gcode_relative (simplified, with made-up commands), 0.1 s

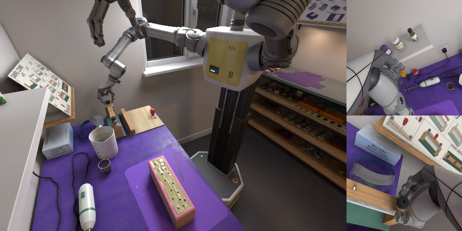R 596 -525 146, -2 -1 -100, 88 -47 -1, 33, tips 15 26 134, 25 75 135, 7 75 135, -11 44 71. L 674 -7 606, 0 0 -100, -100 0 0, 104, tips 9 10 133, 25 -112 135, 6 -113 135, -11 -113 131. Base. Camera 893 461 687, -54 -61 -58, -74 67 -1

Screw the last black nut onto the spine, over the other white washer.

T1 G91 G1 X0.1 Y-0.6 Z0.2 A-0.1 B-0.2 C3.1 S27.5
T1 M100 (thumb) 0.3 2.6 0.0
T1 M100 (index) 0.0 -2.5 0.0
T1 M100 (middle) 0.0 -2.5 0.0
